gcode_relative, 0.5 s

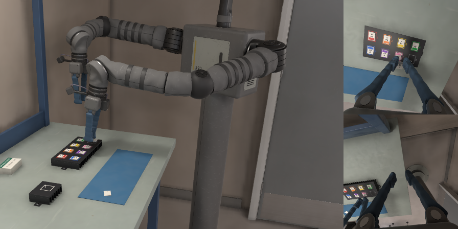R 488 -375 979, 0 0 -100, -87 -49 0, 28. L 613 -145 916, 9 -14 -99, -84 -54 0, 13. Camera 1305 779 1404, -74 -59 -32, -64 77 6

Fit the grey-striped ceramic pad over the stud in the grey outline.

T2 G91 G1 X-13.6 Y-23.5 Z-11.1 A0.3 B-0.1 C-2.0 S9.7
